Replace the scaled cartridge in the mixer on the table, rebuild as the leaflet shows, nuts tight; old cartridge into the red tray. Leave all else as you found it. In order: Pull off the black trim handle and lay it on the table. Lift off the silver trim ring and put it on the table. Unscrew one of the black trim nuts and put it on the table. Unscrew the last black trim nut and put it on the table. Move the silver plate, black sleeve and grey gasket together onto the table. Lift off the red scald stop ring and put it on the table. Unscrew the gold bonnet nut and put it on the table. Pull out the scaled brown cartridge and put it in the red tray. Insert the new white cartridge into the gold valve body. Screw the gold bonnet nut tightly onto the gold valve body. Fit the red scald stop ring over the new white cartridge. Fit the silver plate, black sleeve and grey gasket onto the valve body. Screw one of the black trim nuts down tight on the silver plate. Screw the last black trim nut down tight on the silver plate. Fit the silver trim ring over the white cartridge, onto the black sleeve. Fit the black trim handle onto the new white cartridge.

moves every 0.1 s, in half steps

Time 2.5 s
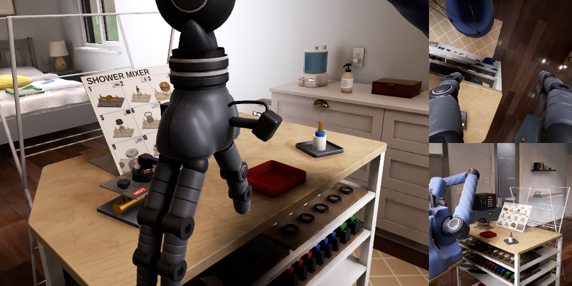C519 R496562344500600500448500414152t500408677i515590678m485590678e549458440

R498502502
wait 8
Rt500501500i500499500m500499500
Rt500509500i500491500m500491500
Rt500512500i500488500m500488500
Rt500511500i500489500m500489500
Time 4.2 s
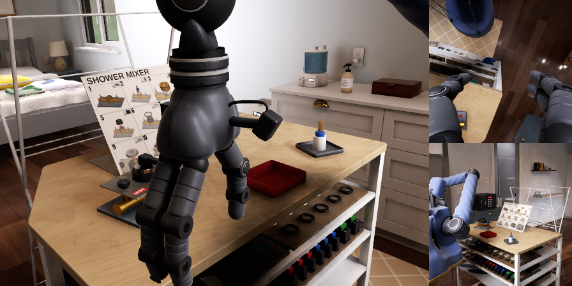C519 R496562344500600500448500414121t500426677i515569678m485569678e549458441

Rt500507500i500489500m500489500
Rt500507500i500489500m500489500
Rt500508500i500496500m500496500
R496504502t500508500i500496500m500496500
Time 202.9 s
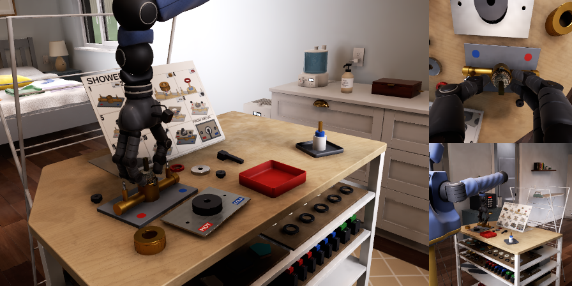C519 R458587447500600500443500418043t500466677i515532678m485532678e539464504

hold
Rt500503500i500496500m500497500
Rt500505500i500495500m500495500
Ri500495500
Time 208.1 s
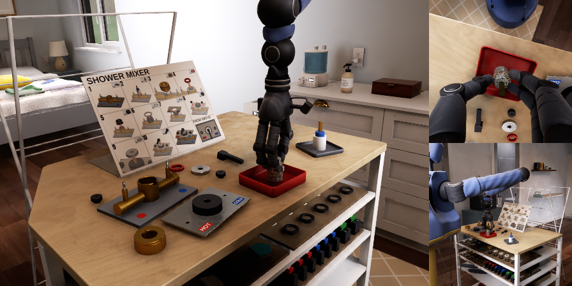C519 R536589467500600500442500418029t500474676i515525678m485526678e587457547

R496506500
R496510500
R496512500
R496512500
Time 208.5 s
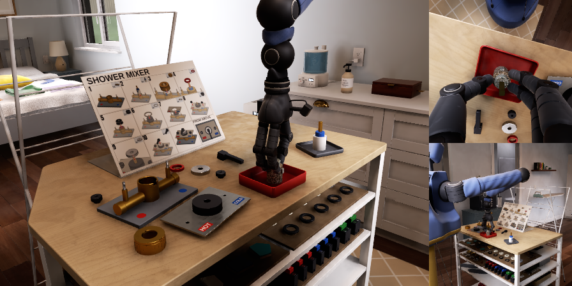C519 R536591467500600500442500418029t500474676i515525678m485526678e586458548

R496510500
R498502500
hold
hold
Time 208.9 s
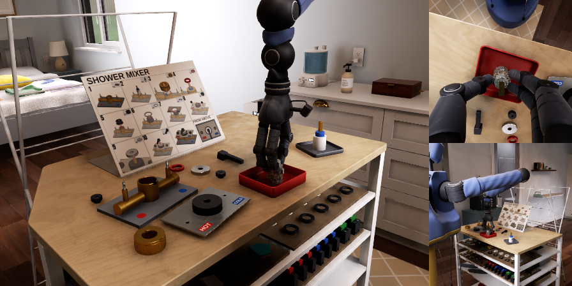C519 R536591467500600500442500418029t500474676i515525678m485526678e586458548

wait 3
Rt500516495i500486496m500487496
R496504500500502500500t500507498i500494498m500495498
Rt500499500i500501500m500501500
R496500498500500500500t500498500i500502500m500502500
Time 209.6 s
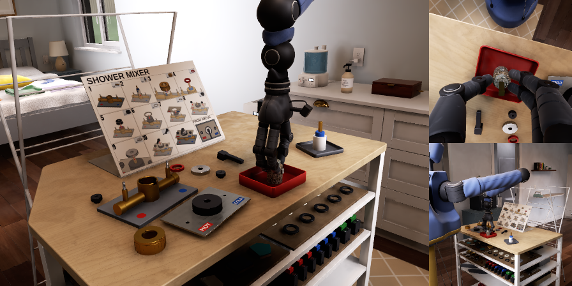C519 R536591467500600500442500419032t500472676i515526678m485527678e587458548

R496484498t500497500i500503500m500503500
R496464500t500497500i500504500m500504500
R498440500t500496500i500505500
R500428500500498500500m500503500e534432499
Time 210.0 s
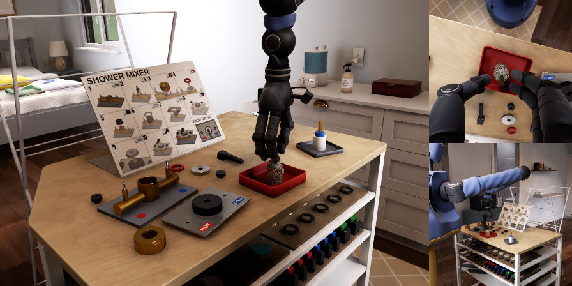C519 R536581467500600500442499418040t500468676i515531678m485531678e589454548

R502432506500488498500t500498500
R507450516500480498500
R521476533500474498500t500499500
R534494549500472498500
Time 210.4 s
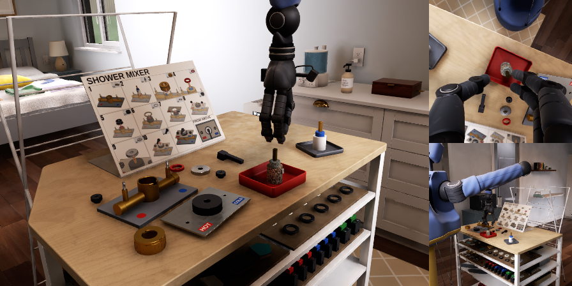C519 R539572471500600500453500412042t500467676i515532678m485532678e597445550

R550504566500466498500e601488539
R557506578500460500500e623490542
R563504584500458500500e637500543
R565506586502456498500e641506541
